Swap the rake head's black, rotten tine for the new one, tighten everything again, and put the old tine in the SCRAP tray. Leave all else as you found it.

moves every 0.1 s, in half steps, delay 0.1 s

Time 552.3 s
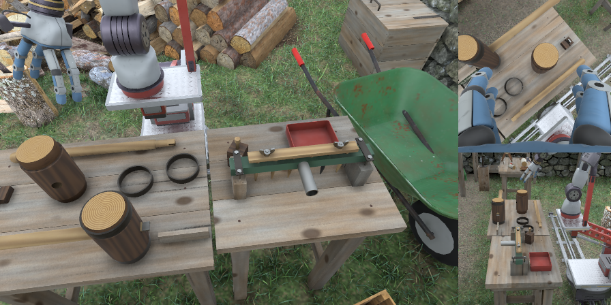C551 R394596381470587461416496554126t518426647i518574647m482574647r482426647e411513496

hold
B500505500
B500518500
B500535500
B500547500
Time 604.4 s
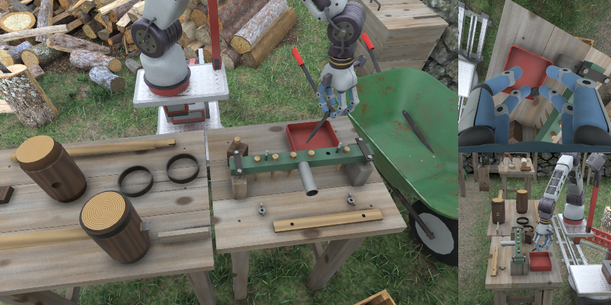C551 R573650412503600492556491418036t519474647i518526646m482514648r482486648e498534448

R510554538492480539500
R505530523496488524500
hold
R500500500
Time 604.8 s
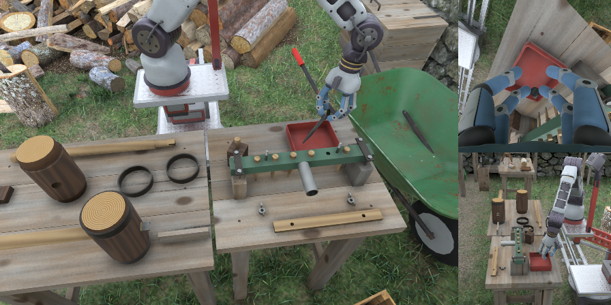C551 R574658417485598488565500424036t519474647i518526646m482514648r482486648e508542450

hold
R500504500
R500526502
R499552504
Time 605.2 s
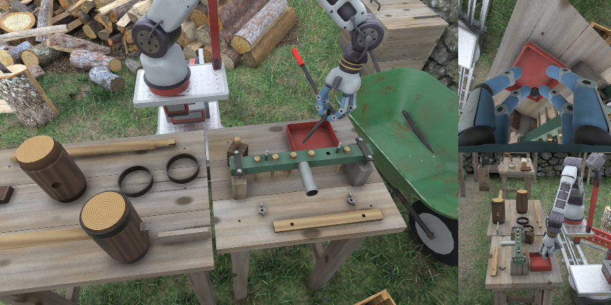C551 R574659417486598488565500424036t519474647i518526646m482514648r482486648e509543450

R497558504
R497546504
R500526502
hold
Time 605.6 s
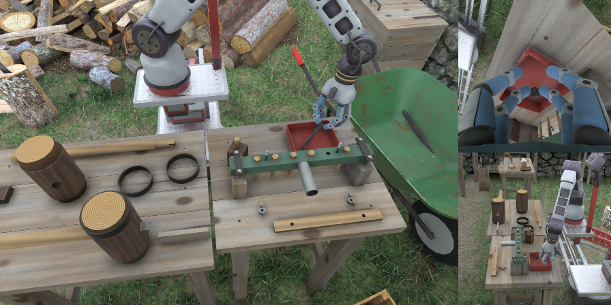C551 R573669418485598488565500424036t519474647i518526646m482514648r482486648e513547449

R500500500
hold
Rt500498500i500502500m500505500r500495500
Rm500504499r500496499
hold
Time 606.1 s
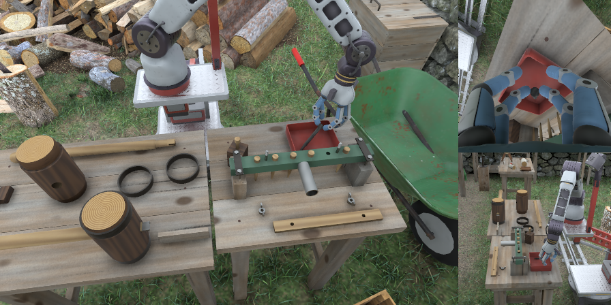C551 R573669418485598488565500424038t519473647i518527646m482517647r482483648e513547449

Rm500504499r500496499
Rm500505500r500495500
Rm500505500r500495500
Rm500506500r500495500
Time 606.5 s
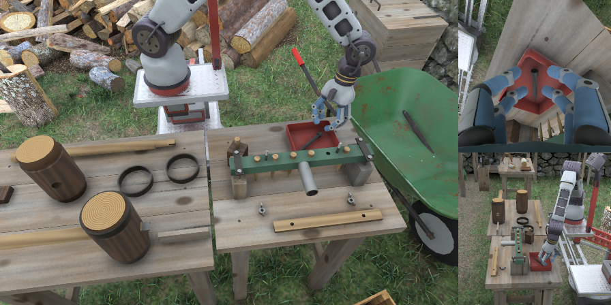C551 R573669418485598488565500424040t519472647i518528647m482521647r482479647e513547449

Rm500505500r500495500
Rm500505500r500495500
hold
hold
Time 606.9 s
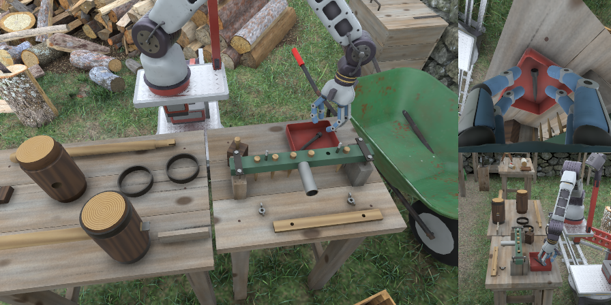C551 R573669418485598488565500424040t519472647i518528647m482527647r482473647e513547449

hold
R500466500t500502500i500499500m500498500r500503500
R500430500t500506499i500493499m500492498r500508498
R498398500t500502500i500499500m500499500r500501500
R490394497500500498500r500499500
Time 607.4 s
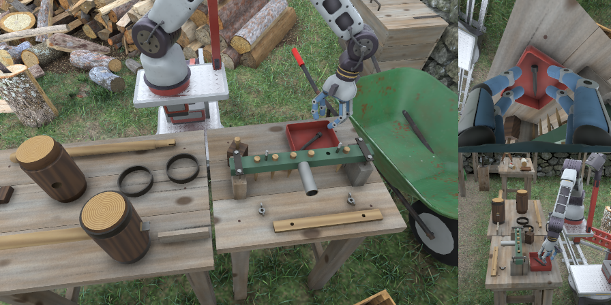C551 R573660418486598488565500424034t519475646i518525646m482524646r482477646e508541451

R464404486502508486500
R431428476504516472500i500501500
R404460465508520463500t500499500
R391484461508522459500
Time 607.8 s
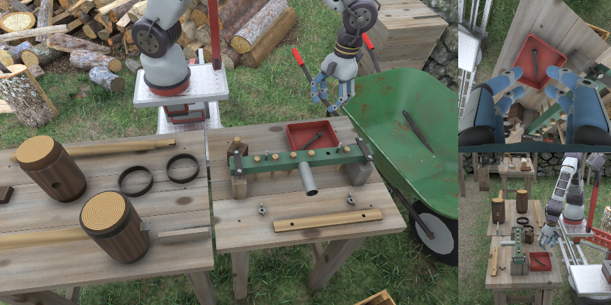C551 R565642415498600490559493419036t519475647i518526646m482526647r482474647e488527452

R385498457512526457500
R387500459515526456500
R393502460516524458500
R398500463514520462500
